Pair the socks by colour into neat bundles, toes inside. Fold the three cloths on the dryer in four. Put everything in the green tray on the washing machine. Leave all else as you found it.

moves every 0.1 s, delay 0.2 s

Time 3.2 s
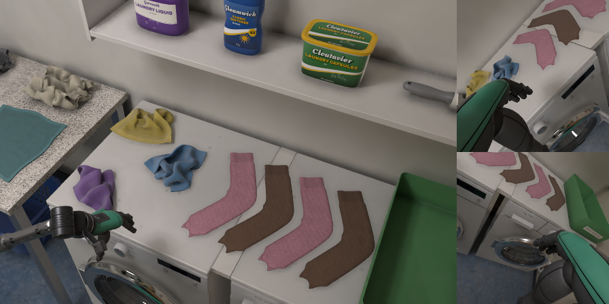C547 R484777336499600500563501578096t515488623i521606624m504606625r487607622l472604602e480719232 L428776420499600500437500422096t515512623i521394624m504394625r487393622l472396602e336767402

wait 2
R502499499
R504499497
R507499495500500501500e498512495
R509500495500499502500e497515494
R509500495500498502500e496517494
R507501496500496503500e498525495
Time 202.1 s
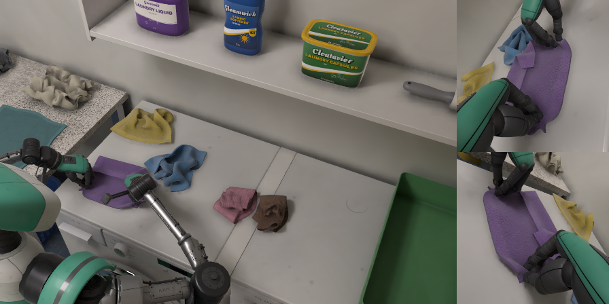C547 R429804478498600505460494592001t515537625i521553626m507553627r487547622l473549609e491773388 L385804494505600502405506468000t515452623i523450625m508450626r487453622l473451610e279779469

R500494500 L501493501499500502500
R500489500498501499500 L501488501499500502500
R499485500498501499500 L502484501499500502500
R499483500498501499500 L502482501499500502500
R499484500498501500500 L502484501499500502500
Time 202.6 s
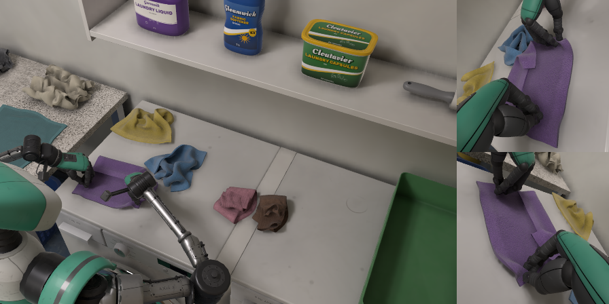C547 R429802478499600503461497592001t515537625i522553626m507553627r487547621l473549609e491772389 L385802494503600501405503468000t515452623i523451625m508449626r487453622l473451609e281779471

R499487500498501500500i497475488m498484492 L501486501499500502500t502488495i497508497m497505497r500496500l500498500
R499491500 L501490501l500497500
R500493500499500499500t506542477 L501493501t502491496i498507497m497504498
Ri497474487 Lt501499499i500503499m499501499l500498500
Rt507543477 L500499500t501502499i501501499m499500499
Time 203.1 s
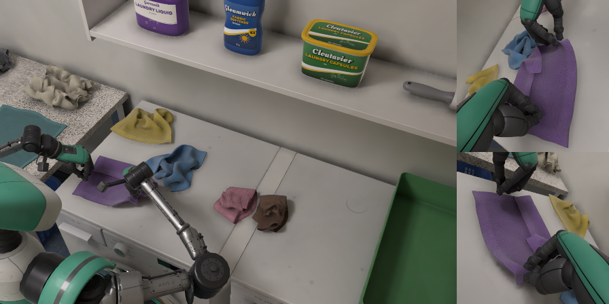C547 R428795478500600500463500593001t514536625i521553626m502553627r487547621l473549609e491770393 L386794495500600499405500468000t513452623i521449626m505449626r487450622l473449609e286778474

Lt501502500i501499501m500499500
Lt501502500
hold
Lt501500499i500501500m499500500
Lt500500499i500501500
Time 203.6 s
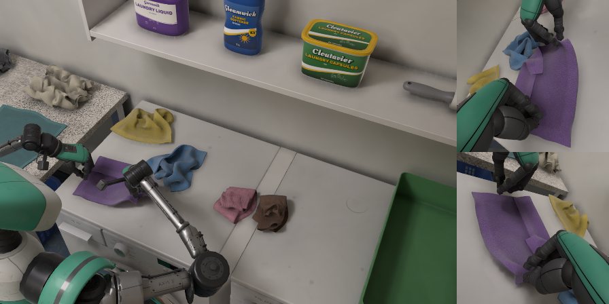C547 R429794478500600499463501593001t514537625i522553626m501552627r487547621l473549609e490769393 L386794495500600499405500468000t513455623i522449626m503449626r487449622l473447609e286778475

hold
hold
L499501499500498500500t501500500i501500500m500499500
L499501498500495500500t500508501i501493501m500494501r500493500l499493501
L498501497500491500500t500519502i501484502m500484501r500486501l498486501
L498501496500488500500t500523501i501478501m500482500r500483500l500482500
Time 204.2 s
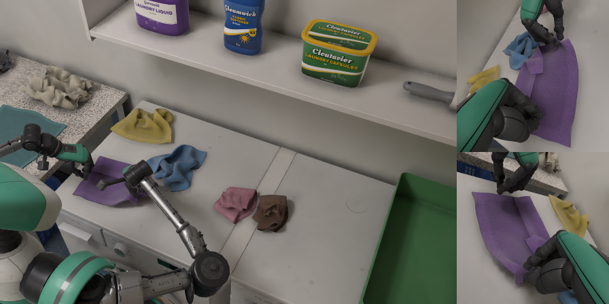C547 R429794478500600499463501593001t514537625i522553626m501552627r487547621l473549609e490769393 L386794495500600499406500467000t513455622i523449626m502449626r487449622l473447609e286778475

L498502496500486500500t501516501i500482500m501487500r500490499
L498503495500485500500i499490498m501493499r500492499l501493499
L498504496500484500500i498496498l500497499
L498504496501484500500t501500500i499499499
L498505497501485500500i499500499
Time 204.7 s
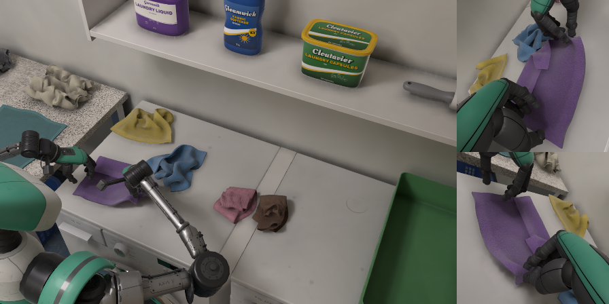C547 R429794478500600499463501593001t514537625i522553626m501552627r487547621l473549609e490769393 L385795493500600499414500448034t513479624i523428627m503429626r487431621l472428610e285778474

L499506498501486499500
L500507499500486499500t501499501i499501500m501500500
L500508499501487500500
L500510499501488500500
L500512499501490499500
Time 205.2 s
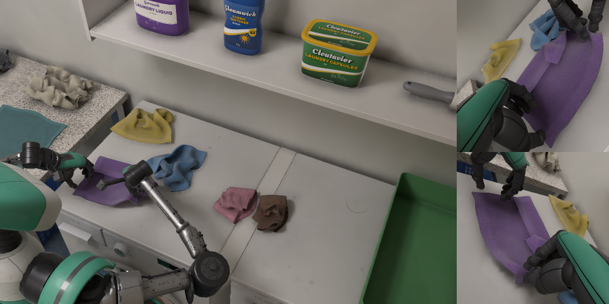C547 R429794478500600499463501593001t514537625i522553626m501552627r487547621l473549609e490769393 L385797492501600501431501428035t514479624i521428626m504428625r487428622l472426609e286780474

L500511499501493499500
L499507500501495500500
L500503500
L500501500
hold
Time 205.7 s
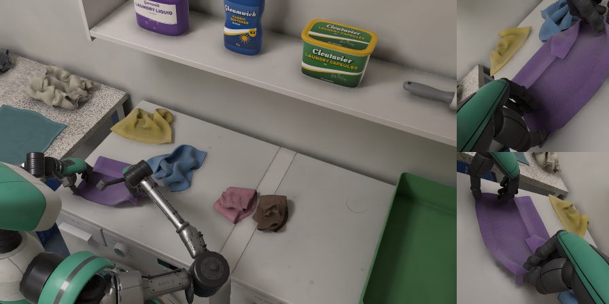C547 R429794478500600499463501593001t514537625i522553626m501552627r487547621l473549609e490769393 L385802492502600503443503418034t515478625i521429626m504428625r487428622l472426609e288782473

hold
L500502500
L500505500
L500508500
L500508500
L499508500
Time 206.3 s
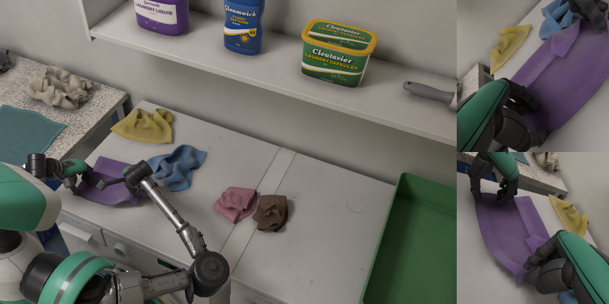C547 R429794478500600499463501593001t514537625i522553626m501552627r487547621l473549609e490769393 L385804492502600503444503417034t515478625i521429626m504428625r487428622l472426609e288783473

L500507500
L500505500
Lt500501500i500500499m500501500
L500504500
hold
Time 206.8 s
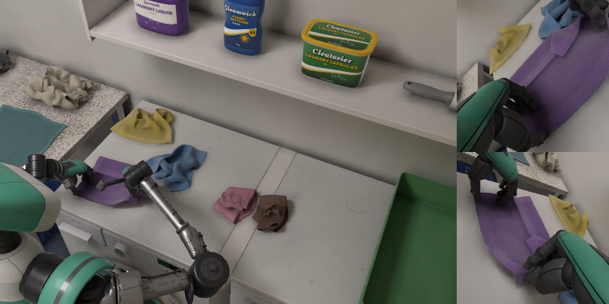C547 R429794477500600500463501593001t514537625i522553626m501552627r487547621l473549609e490769393 L385804492501600503444503417034t515477624i521429626m504428625r487428622l472426609e288783473

L499503500t501501500
hold
L500504500i500500501
Lm499500500
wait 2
Lt500499501i500504500m500503500r500503500l500503500
Lt500496501i500506500m501505500r500505500l500506500
Li500506499r500505500
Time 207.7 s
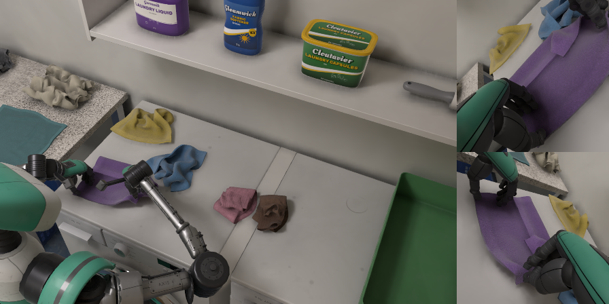C547 R429794477500600500463501593001t514537625i522553626m501552627r487547621l473549609e490769393 L385804492502600503444503417034t515478624i521429626m503429625r487428622l472426609e288783473

Lt500495500i500507500m500505500r500505500l500505500
Lt500493500m500505500r500505500l500505500
L500504501i500505500m500505500r500505500l500505500
Lt501493500i500507500m500505500r500505500l500505500
Lt501493500i500507500m500505500r500505500l500505500
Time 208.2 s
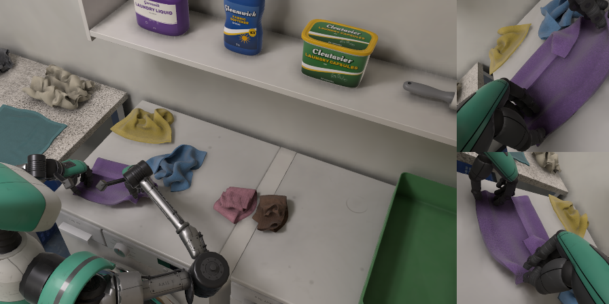C547 R429794477500600500463501593001t514537625i522553626m501552627r487547621l473549609e490769393 L385804492502600503444503417023t514475625i521437626m504436625r487435622l472434609e288783473

L499503500t501493499i500507499m500505500r500505500l500505500
Lt501493499i500508499m500505500r500505500l500505500
L500504500t500493499i500507499m500505500r500505500l500505500
Li500506499m500505500r500505500l500505500
Lt500498500i500506499m500505500r500505500l500505500
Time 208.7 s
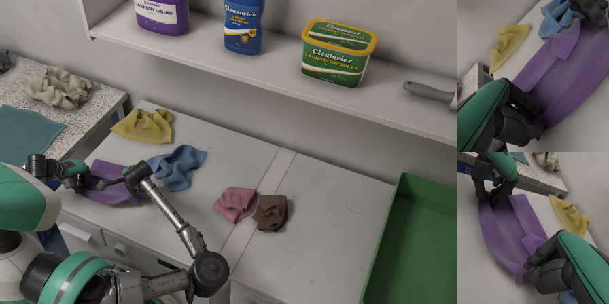C547 R429794477500600500463501593001t515537625i522553626m501552627r487547621l473549609e490769393 L384804492502600503444503417006t515467625i521446626m504444625r487443622l472442609e288783473

Lt500499499i500502499m500506499r500505500l500505500
Lm500506499r500505500l500504500
Lt502481494i499509496m500504497
Lt504467487i498516493m501507495
L499504499t506456479i497521490m501509494
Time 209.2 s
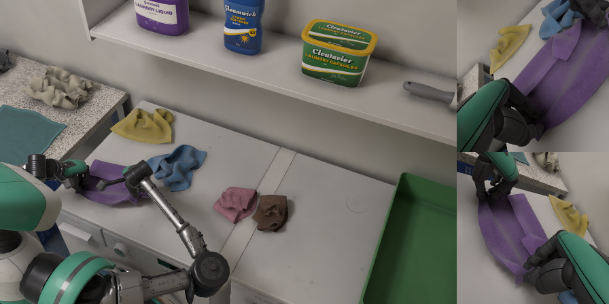C547 R429794477500600500463501593001t515537625i522553626m501552627r487547621l473549609e490769393 L385804492502600503444504417003t515468625i521450625m504450626r487451622l472450609e288783473

hold
hold
L500504500t506459478i497523488m502510494
Lt506459478i497524488m502511495
hold
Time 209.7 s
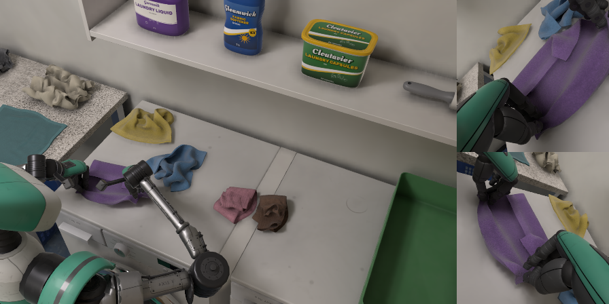C547 R429794477500600500463501593001t515537625i522553626m501552627r487547621l473549609e490769393 L385804492502600503444503417000t515465625i521449626m503450625r487453622l472451609e288783473

L500504500
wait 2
R500499500500501500500 L500500501499500500500
R499497500 L501495502498501501500
R499494500500501501500 L502488504
R499492499500502501500 L502480506499502501500
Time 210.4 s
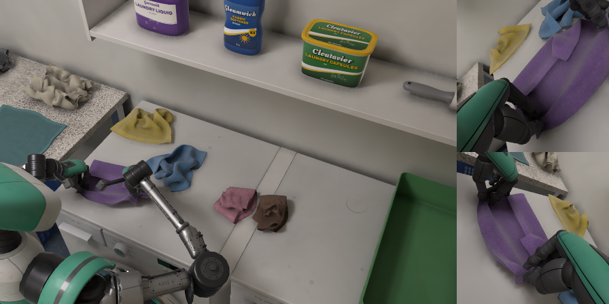C547 R428794477500600500463501593001t515537625i522553626m501552627r487547621l473549609e490769393 L385804492502600502444503417000t516464625i521449626m508450625r487453622l472451609e288783473

R499489499 L502474507499502501500
R499486499500503500500 L502470507498502501500
R499482501500503500500 L503469507499503500500
R500480502500503500500 L503469506500503500500
R500476503500503500500 L502469507500503500500
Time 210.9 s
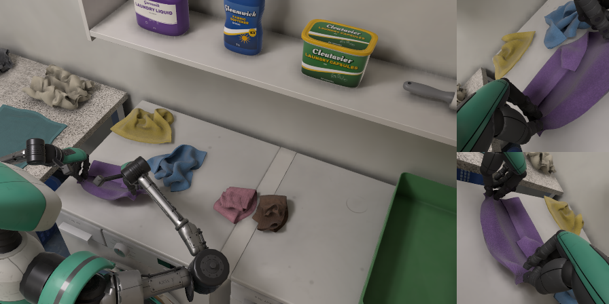C547 R428787477499600500467500595001t514537625i522553626m501552627r487547621l473549609e490767395 L386791495500600500440500420000t516464625i521449626m508450625r487453622l472451609e294780478

R501473503500503500500m504484492 L502468507500503500500
R501470503500503500500 L502468506500503500500
R501469503500503500500e498483510 L502469505500503500500e511485509
R501469503 L502469504e506477509
R500469502500501500500 L501469502500502500500e504475508
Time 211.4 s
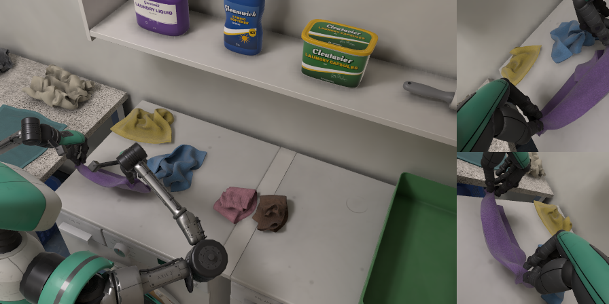C547 R429774479499600500472500596001t515537625i522553626m503553627r487547621l473549609e489761400 L387775499500600500436500423000t516464625i521449626m508450625r487453622l472451609e300774483

R499470499 L499469500e502475507
R498470498 L499469498e501474506
R497470496 L498469496500501500500e498470504
R497469494 L497469495e495467501
R496469492 L496469493e496470500
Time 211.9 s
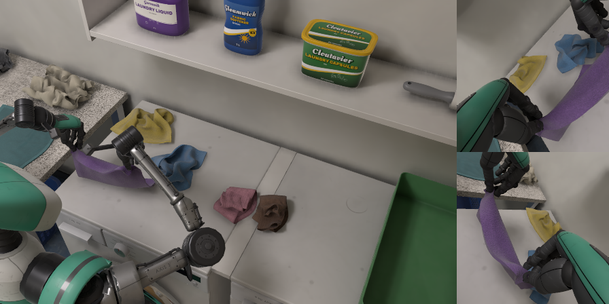C547 R428760479499600500473500596001t515537625i522553626m503553627r487547621l473549609e488755404 L387761499500600500435500424000t516464625i521449626m508450625r487453622l472451609e301763486

R495469492 L496470492e496472499
R495473491 L496473492e498476499
R496476492 L496476493e497478498
R497481493 L496481493499501500500e497484498
R498486495 L497486494e496486497
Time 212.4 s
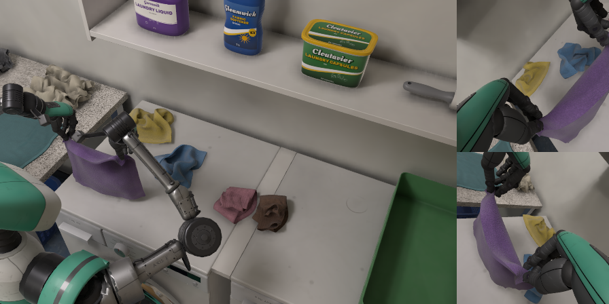C547 R426746475500600500473500596001t515537625i522553626m503553627r487547621l473549609e486747407 L385746496500600500434500425000t516464625i521449626m508450625r487453622l472451609e300748486

R498492497 Le498492498
hold
L500500500
hold
hold
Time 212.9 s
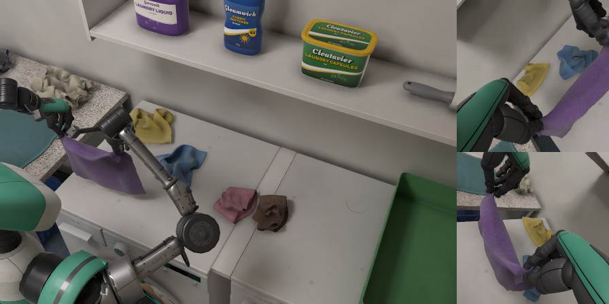C547 R425741474500600500473500596001t515537625i522553626m503553627r487547621l473549609e485744408 L384742494499600499434499425000t516464625i521449626m508450625r487453622l472451609e299743485

hold
hold
hold
hold
hold
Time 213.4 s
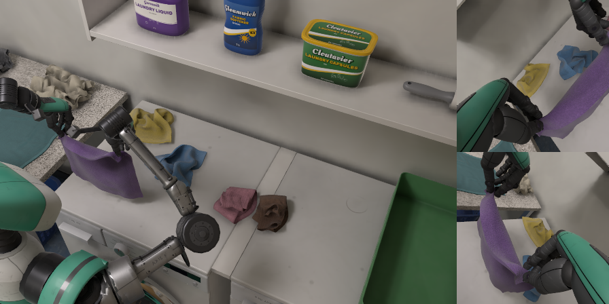C547 R425741474500600500473500596001t515537625i522553626m503553627r487547621l473549609e485744408 L384742494500600499434499425000t516464625i521449626m508450625r487453622l472451609e299743485

hold
hold
hold
hold
hold
